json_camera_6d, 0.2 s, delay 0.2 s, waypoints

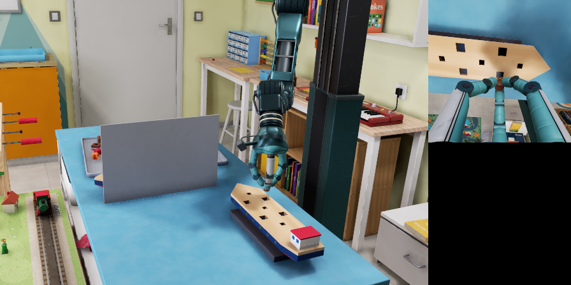R 142 107 1236, -4 94 33, 1 -33 94, 11, tips 0 -14 152, 11 7 152, -13 8 152. Base. Camera 624, 3 -94 -34
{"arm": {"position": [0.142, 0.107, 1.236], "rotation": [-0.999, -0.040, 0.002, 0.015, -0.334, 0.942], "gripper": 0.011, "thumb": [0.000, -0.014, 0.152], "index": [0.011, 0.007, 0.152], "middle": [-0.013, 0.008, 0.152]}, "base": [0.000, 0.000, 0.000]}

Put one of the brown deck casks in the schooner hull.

{"arm": {"position": [0.140, 0.132, 1.246], "rotation": [-1.000, -0.006, 0.014, 0.015, -0.337, 0.941], "gripper": 0.000, "thumb": [0.000, -0.004, 0.147], "index": [-0.002, -0.001, 0.144], "middle": [0.000, 0.000, 0.144]}, "base": [0.000, 0.000, 0.000]}
